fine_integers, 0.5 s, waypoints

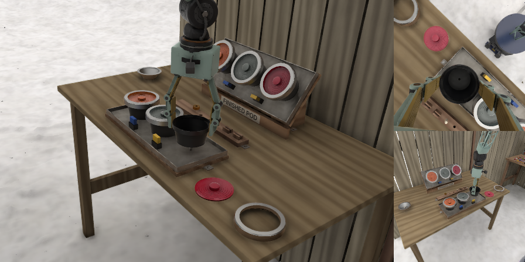R 786 -230 106, -1 0 -100, -58 81 1, 114. Base. Camera 105 -1147 679, 54 70 -46, 81 -59 5
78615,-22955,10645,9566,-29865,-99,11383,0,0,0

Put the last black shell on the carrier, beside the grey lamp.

78673,-22861,9144,9562,-29883,-22,10487,-14,1,-1
